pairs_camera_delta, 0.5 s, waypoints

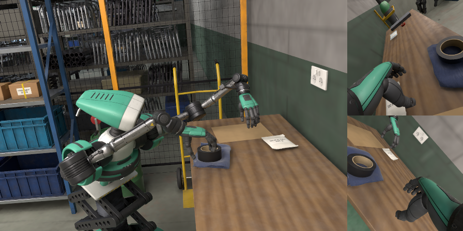R 110 140 1125, 33 90 28, 90 -39 20, 61, tips 15 8 125, 21 85 126, 4 85 126, -13 86 121, -27 86 109. L 353 33 1425, 9 94 32, -15 -30 94, 77, tips 15 -1 124, 21 -93 126, 4 -93 125, -13 -93 121, -27 -94 107. Camera 642, -10 -95 -31

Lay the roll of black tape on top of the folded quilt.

R: position x=-9 y=+8 z=-40 rotation rx=+0.0 ry=+0.5 rz=-1.4 grip=+1 thumb thumb_x=+0 thumb_y=-1 thumb_z=+0 index index_x=+0 index_y=+0 index_z=+0 middle middle_x=+0 middle_y=+0 middle_z=+0 ring ring_x=+0 ring_y=+0 ring_z=+0 little little_x=-1 little_y=+2 little_z=+0 | L: position x=+0 y=+0 z=+0 grip=+1 thumb thumb_x=-1 thumb_y=+0 thumb_z=+0 middle middle_x=+0 middle_y=+1 middle_z=+0 ring ring_x=+0 ring_y=+0 ring_z=+0 little little_x=+0 little_y=+1 little_z=+0
